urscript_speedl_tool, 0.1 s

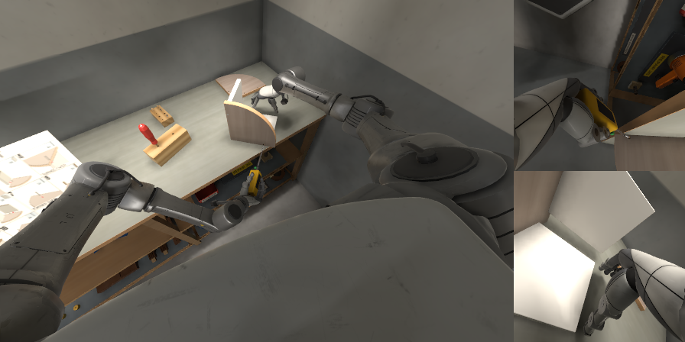R 42 639 719, 1 99 14, -94 -4 35, 104, tips 9 -10 133, 25 112 135, 6 112 136, -11 113 132. L -10 675 336, 22 3 97, -46 -88 14, 35, tips 14 -25 134, 29 -75 136, 9 -78 135, -11 -65 130. Base. Head -24 61. Camera 686, 0 87 48, 100 0 0

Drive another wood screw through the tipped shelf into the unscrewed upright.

speedl(in_tool([0.000, 0.000, 0.000, 0.00, 0.00, 0.00]), a=5) # right
rq_move(0) # right
set_thumb([0.000, 0.000, 0.000]) # right
set_index([0.000, 0.000, 0.000]) # right
set_middle([0.000, 0.000, 0.000]) # right
set_ring([0.000, 0.000, 0.000]) # right
speedl(in_tool([0.002, -0.001, 0.026, 0.00, 0.00, 0.00]), a=5) # left
rq_move(205) # left
set_thumb([0.000, 0.000, 0.000]) # left
set_index([0.000, 0.000, 0.000]) # left
set_middle([0.000, 0.000, 0.000]) # left
set_ring([0.000, -0.021, 0.012]) # left
set_base([0.000, 0.000, 0.00])
set_head([0.00, 0.00])
